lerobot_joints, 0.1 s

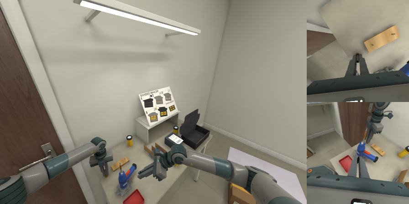R joints 38 46 -53 124 -116 56 -8, 529 -71 966, 26 69 -68, 94 -35 0, 7. L joints 68 22 -85 69 -108 79 52, 698 147 833, 0 0 -100, 8 -100 0, 11. Torso joints 806. Base. Camera 145 -28 1567, 88 -27 -39, -29 -96 0
{"right_j1.pos": 37.7, "right_j2.pos": 46.0, "right_j3.pos": -53.3, "right_j4.pos": 123.8, "right_j5.pos": -115.7, "right_j6.pos": 56.3, "right_j7.pos": -8.0, "right_grip.pos": 6, "left_j1.pos": 67.6, "left_j2.pos": 22.1, "left_j3.pos": -85.3, "left_j4.pos": 69.1, "left_j5.pos": -108.3, "left_j6.pos": 78.9, "left_j7.pos": 52.5, "left_grip.pos": 9, "t1.pos": 806.0, "forward.pos": 0.0, "left.pos": 0.0, "turn_left.pos": 0.0}

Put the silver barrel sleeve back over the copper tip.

{"right_j1.pos": 37.7, "right_j2.pos": 46.0, "right_j3.pos": -53.3, "right_j4.pos": 123.8, "right_j5.pos": -115.8, "right_j6.pos": 56.2, "right_j7.pos": -8.0, "right_grip.pos": 0, "left_j1.pos": 68.5, "left_j2.pos": 22.6, "left_j3.pos": -84.8, "left_j4.pos": 70.5, "left_j5.pos": -107.9, "left_j6.pos": 80.3, "left_j7.pos": 54.8, "left_grip.pos": 5, "t1.pos": 806.0, "forward.pos": 0.0, "left.pos": 0.0, "turn_left.pos": 0.0}
